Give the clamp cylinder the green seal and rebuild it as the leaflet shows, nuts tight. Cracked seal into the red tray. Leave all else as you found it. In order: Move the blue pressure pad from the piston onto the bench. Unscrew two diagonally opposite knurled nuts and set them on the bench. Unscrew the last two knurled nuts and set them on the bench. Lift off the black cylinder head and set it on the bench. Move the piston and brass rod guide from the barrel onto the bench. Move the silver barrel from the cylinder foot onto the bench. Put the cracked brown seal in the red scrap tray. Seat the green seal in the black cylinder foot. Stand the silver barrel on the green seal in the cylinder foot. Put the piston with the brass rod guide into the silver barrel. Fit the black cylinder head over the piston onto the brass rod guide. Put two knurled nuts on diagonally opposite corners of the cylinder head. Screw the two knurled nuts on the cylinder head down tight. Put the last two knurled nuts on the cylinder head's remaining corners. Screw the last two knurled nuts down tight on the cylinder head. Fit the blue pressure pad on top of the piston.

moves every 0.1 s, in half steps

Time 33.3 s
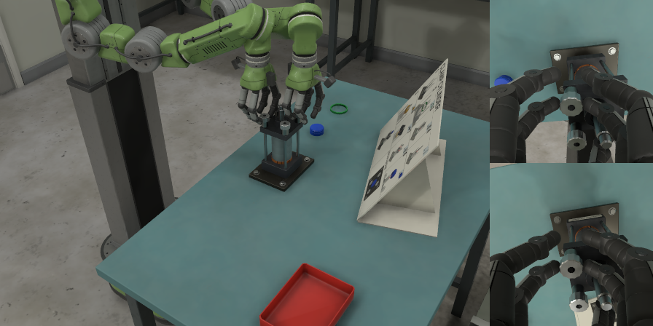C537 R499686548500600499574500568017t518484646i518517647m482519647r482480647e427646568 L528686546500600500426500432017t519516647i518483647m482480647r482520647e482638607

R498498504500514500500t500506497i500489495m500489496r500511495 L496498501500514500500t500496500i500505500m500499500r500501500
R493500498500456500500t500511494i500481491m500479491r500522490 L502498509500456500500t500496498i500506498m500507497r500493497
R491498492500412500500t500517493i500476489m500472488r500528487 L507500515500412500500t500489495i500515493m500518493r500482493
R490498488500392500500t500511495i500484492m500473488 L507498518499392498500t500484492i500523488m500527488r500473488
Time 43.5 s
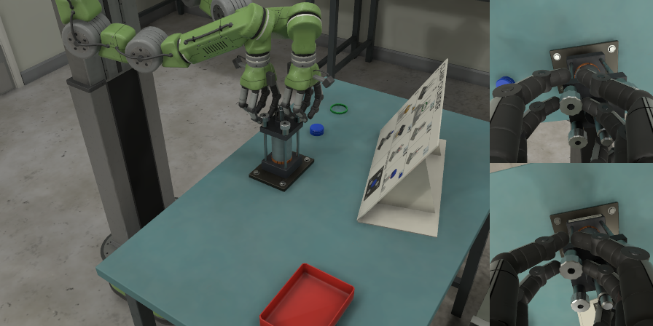C537 R499686548500600500566500575000t518493643i518504641m482518646r482481646e427645568 L527686546500600500434500425000t519510643i518496641m482482646r482518646e482638607

R490498488500392500500i500487493r500529486 L507496515500392500500t500492496i500512494
R493498485499390498500m500473487 L504496517499390498500i500509495r500473487
R497498484500390500500 L501496520499388498500
R500498484500390500500 L498496520500388500500
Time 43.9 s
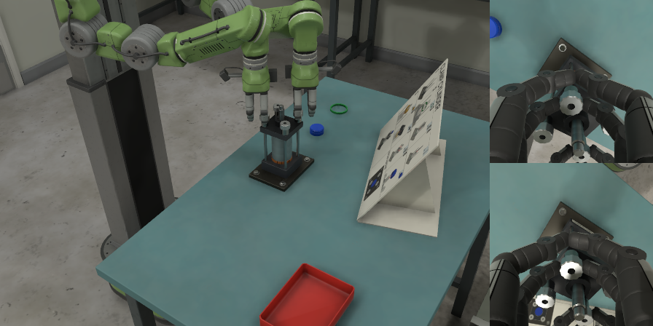C537 R498686545500600500493500600000t518493642i518504641m482518646r482482646e426643567 L528686549500600499508499400000t519509642i518497640m482483646r482518646e482641609

R503498485500388500500r500528487 L495496519501388502500
R507498487499388498500t500508496i500488494 L492496519500390500500
R510496490499390498500t500504498i500494497m500479491r500522491 L488496517500390500500t500497499i500504498m500520491r500479491
R509496492499406498500t500495502i500506503m500491497r500509497 L488496514500404500500t500505502i500492503m500507497r500492497
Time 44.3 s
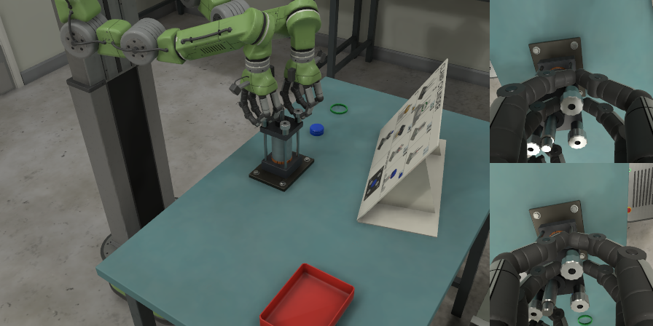C537 R499686542500600500422500563000t518493643i518504641m482518646r482482646e427638566 L527686552501600500578499437000t519509642i518497640m482483646r482519646e481646611

R501498502500480500500t500483504i500520505m500505500r500494500 L498496507501480502500t500515504i500479506m500494500r500505500
R489498509500562500500t500484503i500520505m500507500r500492500 L507496499501564502500t500515504i500479506m500492501r500506501
R486498514499604498500t500489502m500507500r500492501 L509498492500604500500m500492501r500506500
R488498517500612500500m500504500r500496500 L507498489500612500500m500496500r500503500
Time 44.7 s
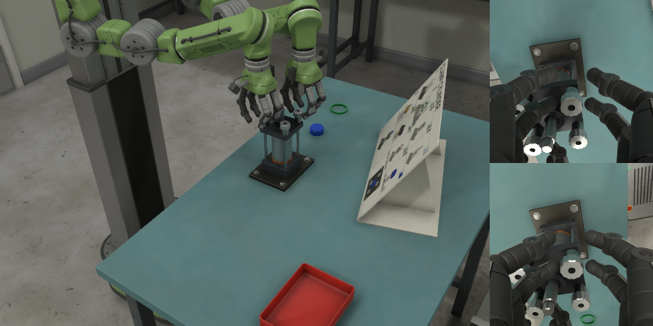C537 R499686543501600500439500579030t518476646i518523646m482525646r482475646e426640566 L528686552500600500561500421031t519524647i518477646m482475647r482524647e482644611

R491500518500612500500m500501500r500499500 L504498486500612500500m500499500
R495500517500612500500m500499500r500501500 L502498483500612500500m500501500
R499500518500612500500 L497498484499612498500
R502498519501612502500t500503500i500498500m500498500r500502500 L494498487499612498500t500496500i500503500m500502500r500498500
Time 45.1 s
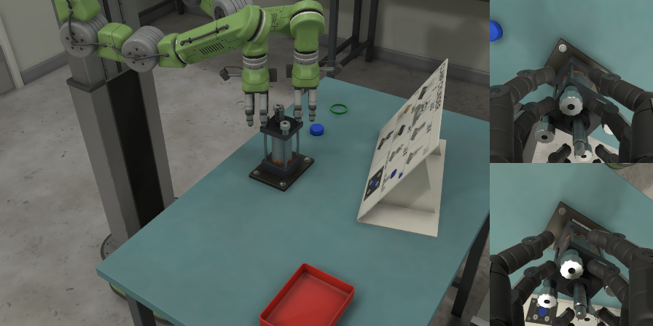C537 R498686546501600499517501599033t518475647i518524646m482525646r482475646e426645568 L529686548500600500483500401034t519525647i518475647m482475647r482525646e483639608

R504498517501610502500t500509500i500492500m500493500r500507500 L490498488500610500500t500491500i500509500m500508500r500492500
R507498515500602500500t500511500i500489500m500489500r500511500 L488498489500602500500t500494500i500511500m500512500r500489500
R505498509500564500500t500505500i500495500m500490500r500510500 L492498493498564501500t500494500i500506500m500507500r500490500
R500498503500514500500t500503500i500495500m500501500r500499500 L498498501500514500500t500499499i500501499m500502499r500499499
